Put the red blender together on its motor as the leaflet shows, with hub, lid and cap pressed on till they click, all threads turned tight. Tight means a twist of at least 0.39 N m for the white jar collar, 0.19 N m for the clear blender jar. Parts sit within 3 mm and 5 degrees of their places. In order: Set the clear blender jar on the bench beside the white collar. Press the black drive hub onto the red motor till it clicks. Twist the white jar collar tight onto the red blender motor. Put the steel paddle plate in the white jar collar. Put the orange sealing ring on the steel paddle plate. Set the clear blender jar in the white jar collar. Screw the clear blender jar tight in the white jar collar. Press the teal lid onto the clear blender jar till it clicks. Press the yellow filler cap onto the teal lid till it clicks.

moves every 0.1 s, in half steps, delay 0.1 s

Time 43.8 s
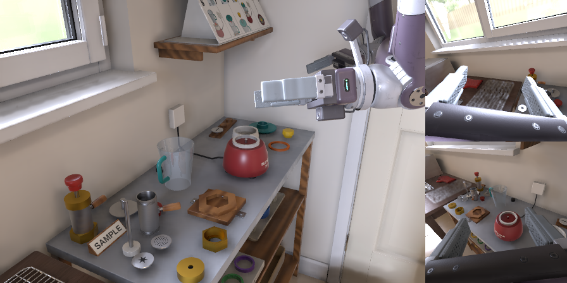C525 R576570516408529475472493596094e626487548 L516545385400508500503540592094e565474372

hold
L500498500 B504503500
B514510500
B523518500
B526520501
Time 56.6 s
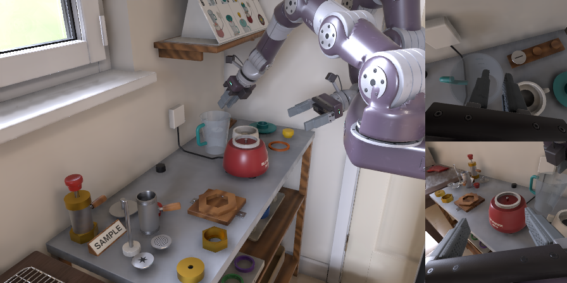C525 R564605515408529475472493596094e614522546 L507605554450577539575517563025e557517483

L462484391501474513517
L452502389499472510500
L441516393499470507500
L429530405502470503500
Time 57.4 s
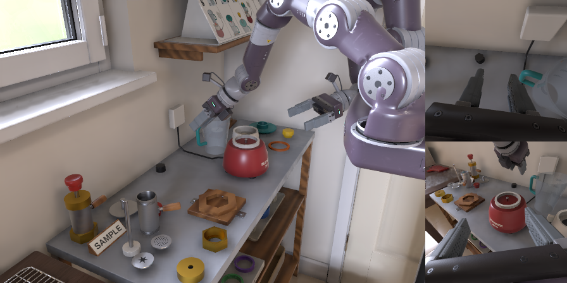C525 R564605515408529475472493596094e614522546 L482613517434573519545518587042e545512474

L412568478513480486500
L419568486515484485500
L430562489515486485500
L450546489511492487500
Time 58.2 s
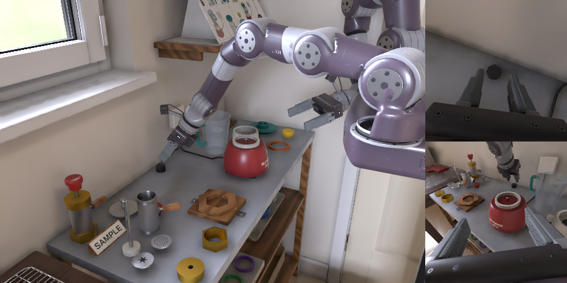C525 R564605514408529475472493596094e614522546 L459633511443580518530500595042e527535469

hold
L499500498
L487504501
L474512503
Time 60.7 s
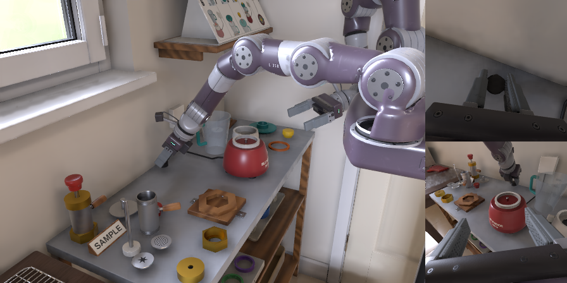C525 R564605514408529475472493596094e614522546 L456637513443580518531500595030e525544468

L587436493500500500500
L593444494500502500500
L595450493
L597454494
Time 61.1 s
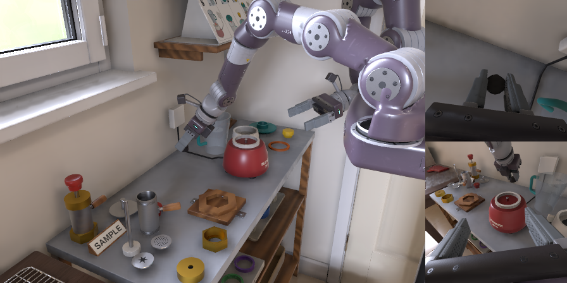C525 R564605514408529475472493596094e614522546 L474624513443580519532500595030e533524471

L600456495500502500500
L600458495
L600462495499502498500
L603468496
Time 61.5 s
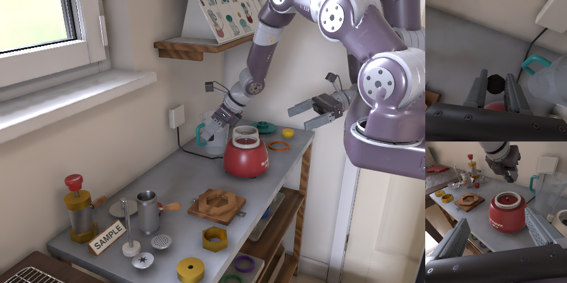C525 R564605515408529475472493596094e614522546 L495615512443580520533500595030e546510471

L601474497500502500500
L597488497
L588502497
L563510497
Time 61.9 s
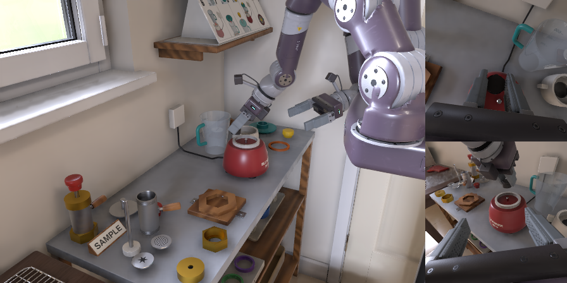C525 R564605514408529475472493596094e614522546 L516611512443580521534500594030e559502472

L537510498
L517508497499502498500
hold
L501498497500500500500
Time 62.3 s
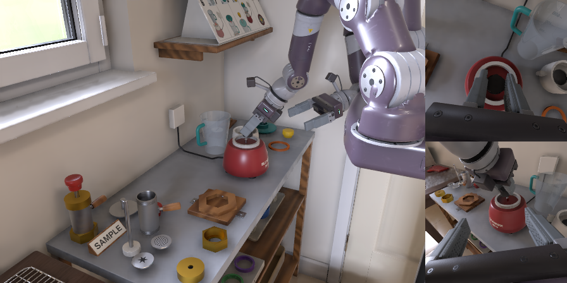C525 R564605514408529475472493596094e614522546 L523613512444580521534500594030e565503474

hold
L500498500
L497506504
L494512506
L496518505
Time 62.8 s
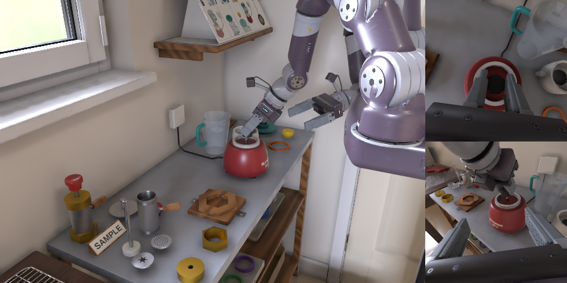C525 R564605514408529475472493596094e614522546 L523614513444580520534500594030e564505475

L498520501
L501514497
L501506497
hold
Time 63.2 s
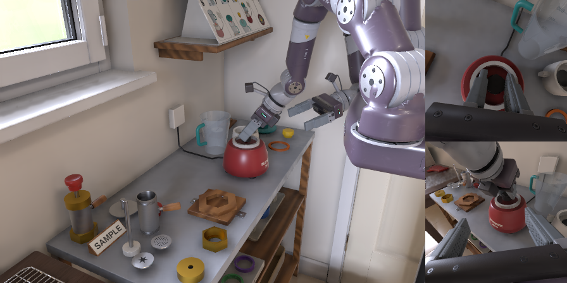C525 R564605515408529475472493596094e614522546 L522618513444580520534500594030e564507476

L501500497
hold
hold
L501506497
L501512497
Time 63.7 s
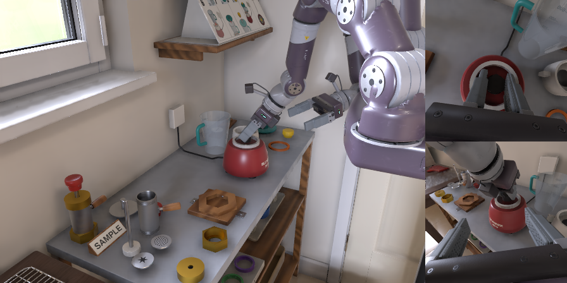C525 R564605515408529475472493596094e614522546 L522618513444580520534500594030e564508477

L501514497
L501512497
L503518496
L501520497
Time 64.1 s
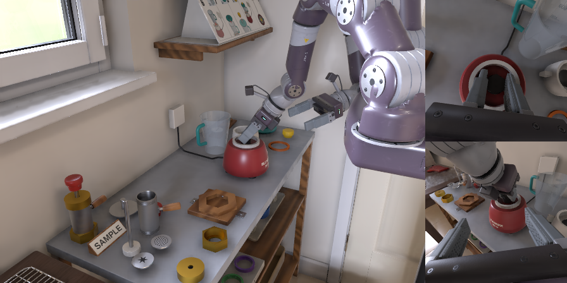C525 R564605514408529475472493596094e614522546 L522620513443580521534500594030e564509477

L501520497
hold
hold
L501510497
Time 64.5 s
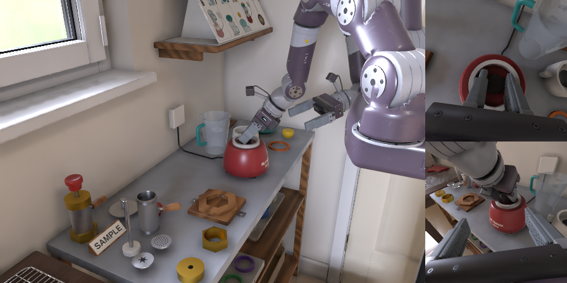C525 R564605514408529475472493596094e614522546 L522620513442579521534500594030e564510478

L503500496
L503496496
L503492496
hold
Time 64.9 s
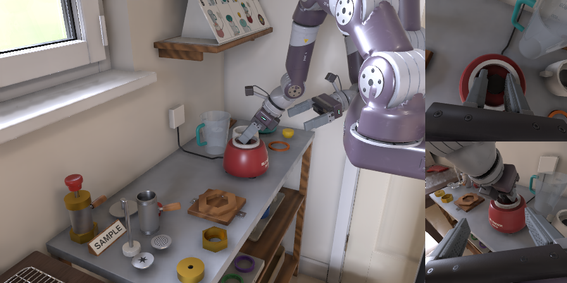C525 R564605515408529475472493596094e614522546 L522620513444580520534500594030e564509477

hold
L501494497500500500510
L502498499500500500509
hold
hold
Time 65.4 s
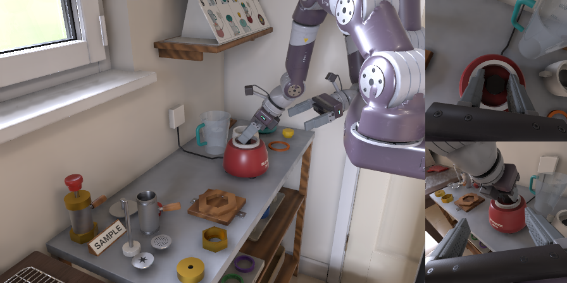C525 R564605514408529475472493596094e614522546 L522620513444580520534500594039e564509477

hold
hold
hold
R501500506503502498460 L501486497
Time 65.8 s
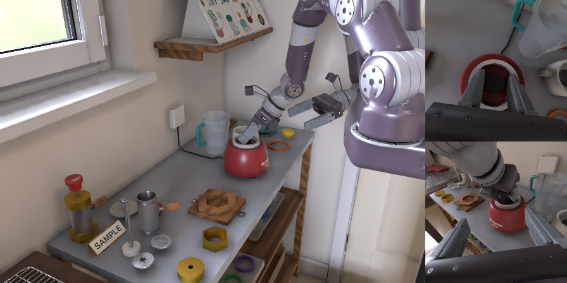C525 R564605515408529475472493596094e614522546 L522620514444580520534500594039e564509477

R497504520509506491460 L500470496
R492520548516516480460 L492450490501500497500
R487536571522526470472 L477436483499498494500
R488542577520536462500 L442436466497494490500
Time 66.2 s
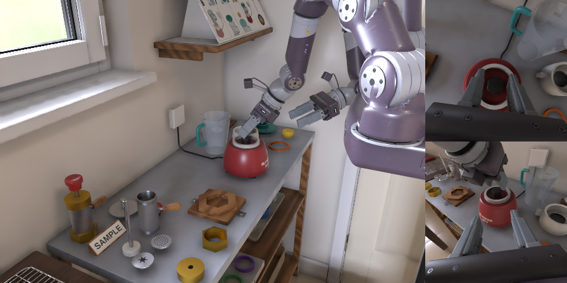C525 R562609524410543488481486597030e610517543 L520611512445581520534499594039e563501472

R489538575516542459500 L411448447496492489497
R488534573510546460500 L393460436497492486500
R486532574505550459500 L389468431498490488500
R483530580497558458500 L390474433497488490500
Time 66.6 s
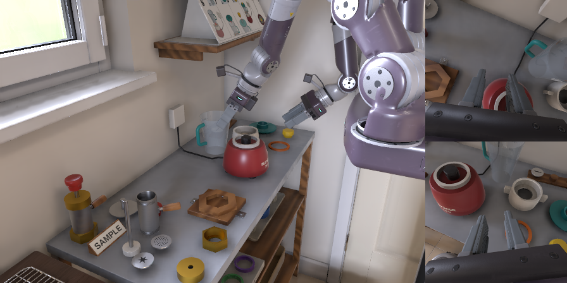C525 R559616538424564515503481598030e602511536 L502602502452586516529498596036e553494463

R477526586492564461500 L393476436495490491500
R467518585487566468500 L396476436496490493500
R460508577485564474500 L399474437498490497500
R453500563486558483500 L399476437497492499500
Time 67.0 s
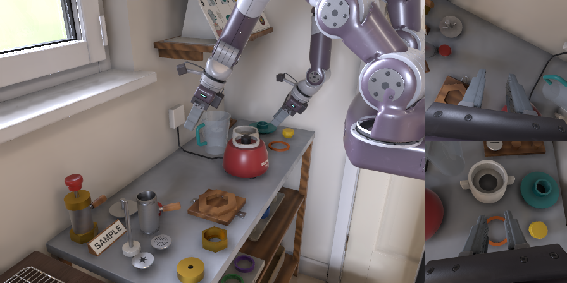C525 R553621557455582537542483589030e590506528 L479597488456589511521499598036e540493454

R449496549489550492500 L408480441498494501500
R450502542493542499500 L433488457499496503500
R452512538495536503500 L458494473499496503500
R468518529500526504500 L482498487
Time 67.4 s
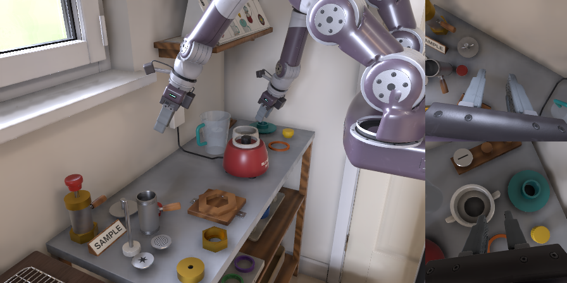C525 R542622567473587542569487571030e580506529 L461594477455589508517499599036e532495446

R484520520503518505500
L502498499
R501502502
R502498499
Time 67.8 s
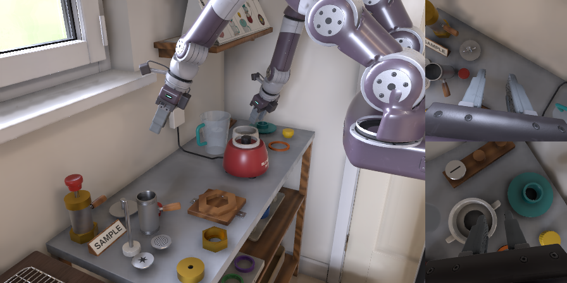C525 R538626571476586545577489563030e575511530 L460594476455589508516500599036e530496446

hold
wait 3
R503496498 L503498501
hold
hold
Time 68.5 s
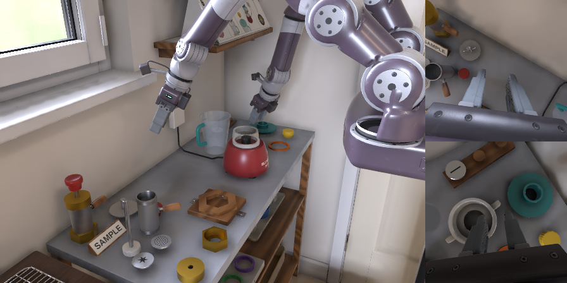C525 R538626571475586545576488563030e575511530 L460594476455589508516500599036e530496446

hold
R492510507
R486522512
R488528511
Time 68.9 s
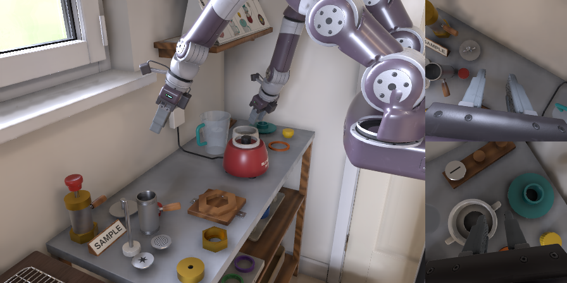C525 R537627572476586545576488563030e574512531 L460594476455589508516500599036e530496446

R496528505
R500528500
R502526499
R502520499
